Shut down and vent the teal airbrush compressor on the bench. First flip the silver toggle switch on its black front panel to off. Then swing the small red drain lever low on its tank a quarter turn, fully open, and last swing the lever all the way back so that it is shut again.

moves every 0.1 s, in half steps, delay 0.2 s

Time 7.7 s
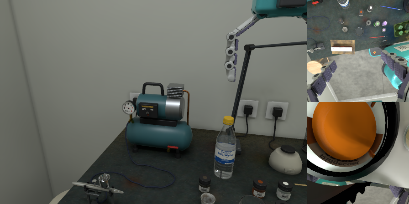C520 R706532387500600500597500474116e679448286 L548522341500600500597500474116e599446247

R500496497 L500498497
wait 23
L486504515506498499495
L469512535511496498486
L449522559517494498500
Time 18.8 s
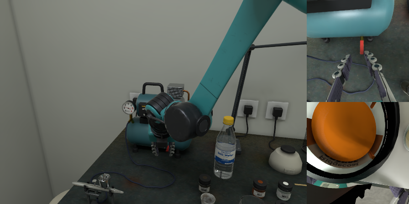C520 R706532388500600500597500474116e679448286 L504604415504585553600499494037e540477331

hold
hold
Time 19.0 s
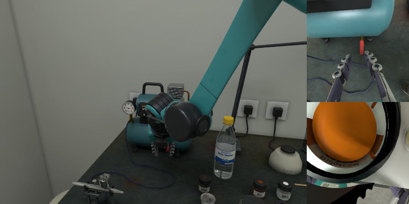C520 R706532388500600500597500474116e679448286 L504604415504585553600499494037e540477331

hold
hold
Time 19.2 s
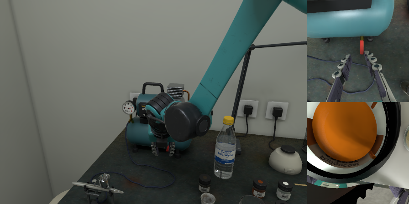C520 R706532388500600500597500474116e679448286 L504604415504585553600499494037e540477331

hold
hold
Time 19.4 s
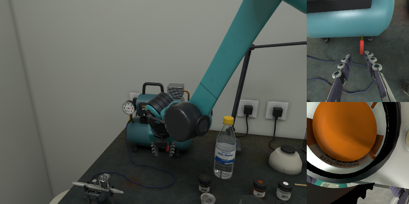C520 R706532388500600500597500474116e679448286 L504604415504585553600499494037e540477331

hold
hold
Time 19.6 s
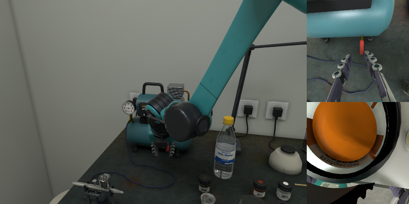C520 R706532388500600500597500474116e679448286 L504604415504585553600499494037e540477331

hold
hold
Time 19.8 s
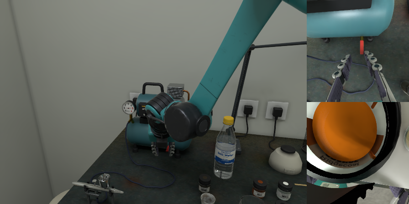C520 R706532388500600500597500474116e679448286 L504604415504585553600499494037e540477331

hold
hold
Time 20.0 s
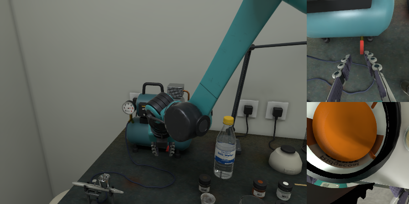C520 R706532388500600500597500474116e679448286 L504604415504585553600499494037e540477331

hold
hold
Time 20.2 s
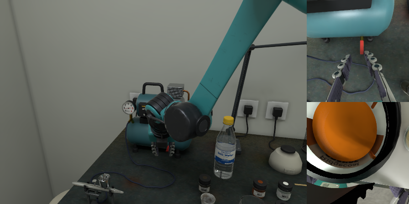C520 R706532388500600500597500474116e679448286 L504604415504585553600499494037e540477331

hold
hold
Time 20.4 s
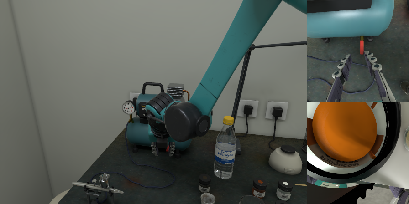C520 R706532388500600500597500474116e679448286 L504604415504585553600499494037e540477331

hold
hold
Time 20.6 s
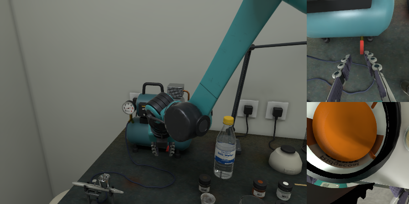C520 R706532388500600500597500474116e679448286 L504604415504585553600499494037e540477331

hold
hold
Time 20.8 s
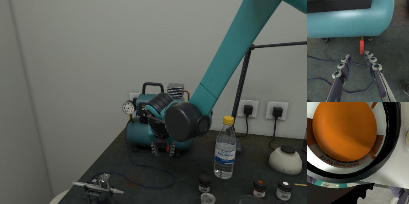C520 R706532388500600500597500474116e679448286 L504604415504585553600499494037e540477331

hold
hold
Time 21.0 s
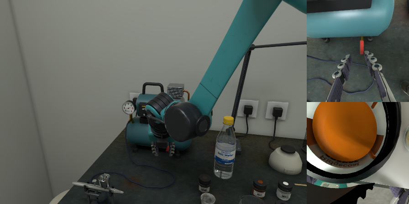C520 R706532388500600500597500474116e679448286 L504604415504585553600499494037e540477331

hold
hold
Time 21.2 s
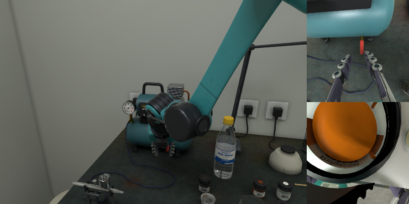C520 R706532388500600500597500474116e679448286 L504604415504585553600499494037e540477331

hold
hold
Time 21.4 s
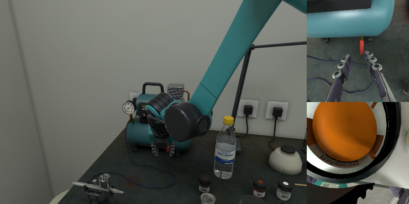C520 R706532388500600500597500474116e679448286 L504604415504585553600499494037e540477331

hold
hold
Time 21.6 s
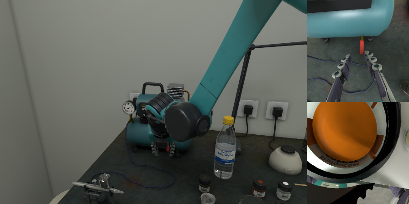C520 R706532388500600500597500474116e679448286 L504604415504585553600499494037e540477331

hold
hold
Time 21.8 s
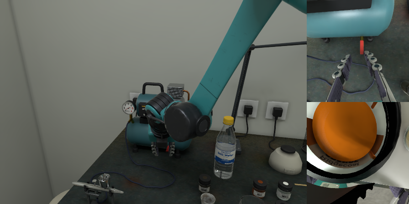C520 R706532388500600500597500474116e679448286 L504604415504585553600499494037e540477331

hold
hold
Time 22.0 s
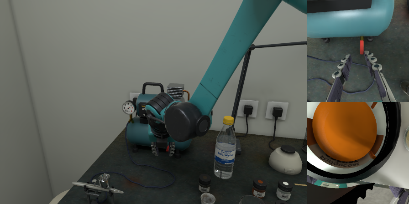C520 R706532388500600500597500474116e679448286 L504604415504585553600499494037e540477331

hold
hold
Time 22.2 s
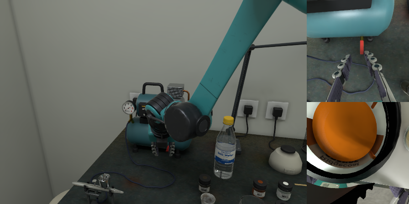C520 R706532388500600500597500474116e679448286 L504604415504585553600499494037e540477331

hold
hold
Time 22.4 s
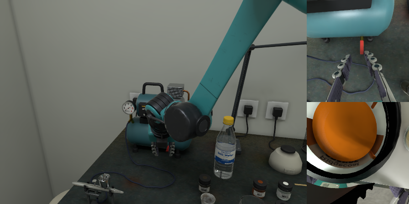C520 R706532388500600500597500474116e679448286 L504604415504585553600499494037e540477331

hold
hold
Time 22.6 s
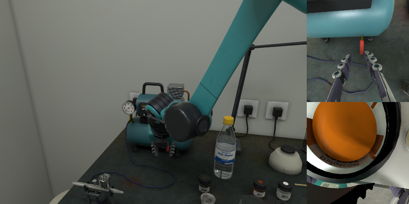C520 R706532388500600500597500474116e679448286 L504604415504585553600499494037e540477331

hold
hold
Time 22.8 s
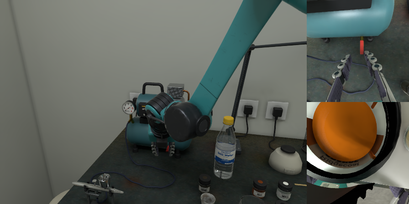C520 R706532388500600500597500474116e679448286 L504604415504585553600499494037e540477331

hold
hold
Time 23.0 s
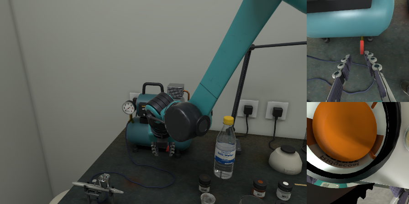C520 R706532388500600500597500474116e679448286 L504604415504585553600499494037e540477331

hold
hold
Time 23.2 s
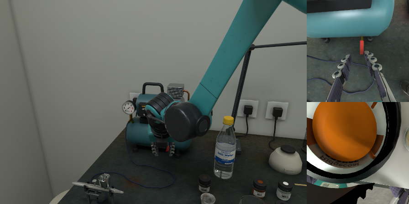C520 R706532388500600500597500474116e679448286 L504604415504585553600499494037e540477331

hold
hold
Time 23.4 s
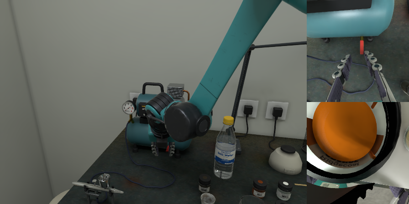C520 R706532388500600500597500474116e679448286 L504604415504585553600499494037e540477331

hold
hold
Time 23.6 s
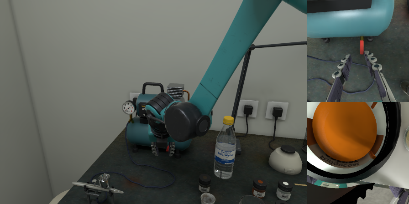C520 R706532388500600500597500474116e679448286 L504604415504585553600499494037e540477331

hold
hold
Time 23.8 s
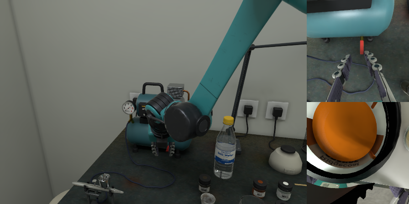C520 R706532388500600500597500474116e679448286 L504604415504585553600499494037e540477331

hold
hold
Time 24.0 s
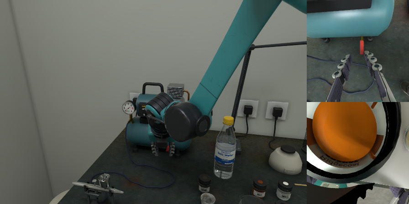C520 R706532388500600500597500474116e679448286 L504604415504585553600499494037e540477331

hold
hold
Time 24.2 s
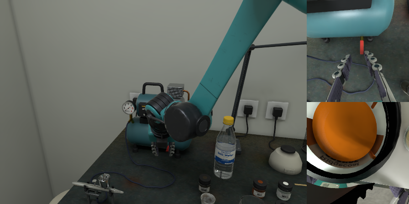C520 R706532388500600500597500474116e679448286 L504604415504585553600499494037e540477331

hold
hold
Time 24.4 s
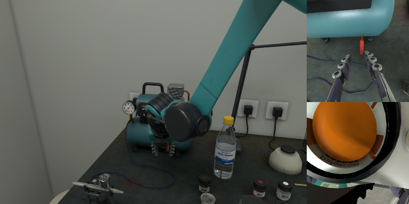C520 R706532388500600500597500474116e679448286 L504604415504585553600499494037e540477331

hold
hold
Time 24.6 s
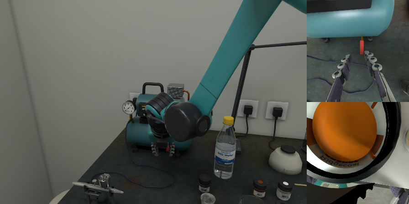C520 R706532388500600500597500474116e679448286 L504604415504585553600499494037e540477331

L510496500
L523498500
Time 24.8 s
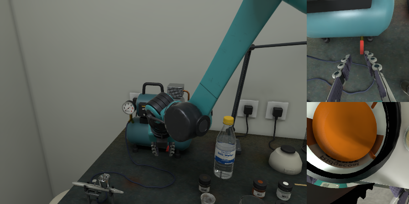C520 R706532388500600500597500474116e679448286 L504604415504585553600499494037e540477331

L538498499
L545496496
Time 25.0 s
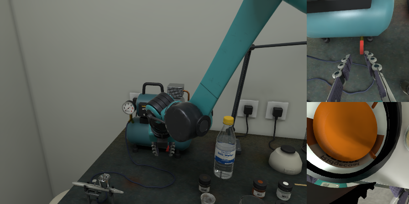C520 R705532388500600500597500474116e679448286 L505604416504585553600499494036e541477331

L545494493
L540494493
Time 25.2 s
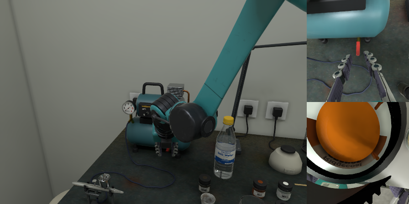C520 R705532388500600500597500474116e679448286 L508604416503585553600499494036e542476331

L535496496
L533496502
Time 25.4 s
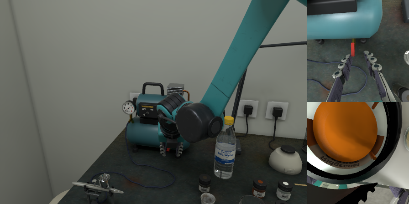C520 R706532388500600500597500474116e679448286 L513604415503585553600500495036e544475332

L531496508
L528496513
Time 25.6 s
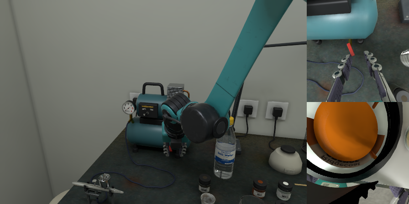C520 R706532388500600500597500474116e679448286 L515604415503585553600500495036e545474332

L522496517
L516496519
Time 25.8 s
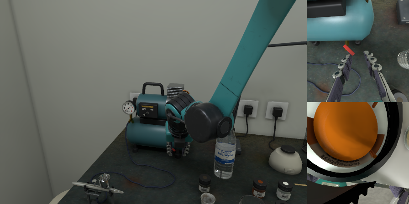C520 R706532388500600500597500474116e679448286 L518604416503585553600500495036e547474333

L511496516
L506496512
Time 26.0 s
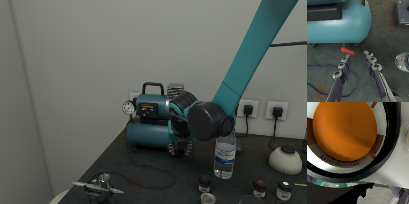C520 R706532388500600500597500474116e679448286 L519604417503585553600500495036e547474333

hold
L502496504
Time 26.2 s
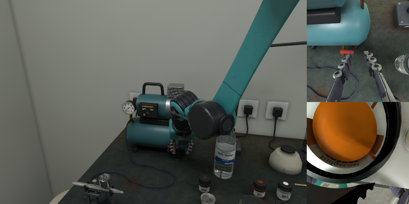C520 R706532388500600500597500474116e679448286 L520604419503585553600499495036e548474334

hold
hold
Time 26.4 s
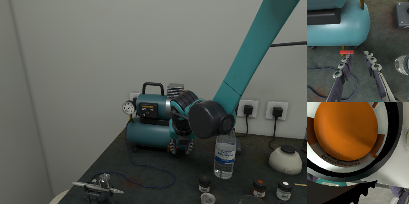C520 R706532387500600500597500474116e679448286 L520604419503585552600499495036e548475334

L498484489
L492468474502502501514
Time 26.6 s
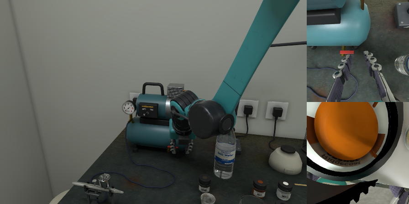C520 R706532388500600500597500474116e679448286 L520604419503585552600499495036e548475334

L482446457
R502496494 L473426445500500500534
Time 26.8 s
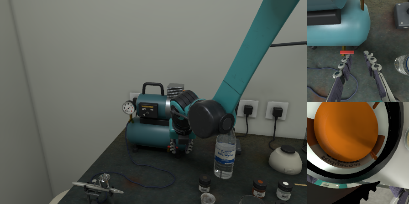C520 R706532388500600500597500474116e679448286 L520603419503585552600499495036e548474334

L467412443
L464406448500500500528
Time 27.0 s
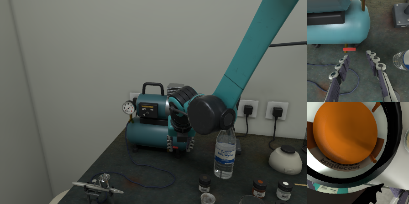C520 R706532388500600500597500474116e679448286 L517596413503585552600500494063e549468328

L463404453
L463404453502500501528
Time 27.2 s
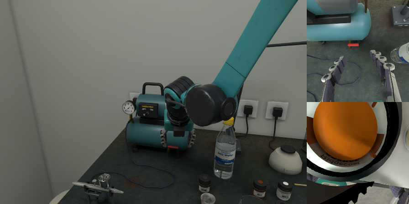C520 R706532387500600500597500474116e679448286 L514588409503585552600499495081e550462322

L465406454
L467414458502500501515
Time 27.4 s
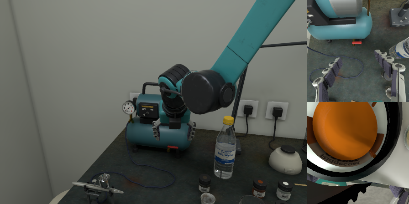C520 R706532388500600500597500474116e679448286 L512582406503585552600500494094e551460318

L474432468
L482450477
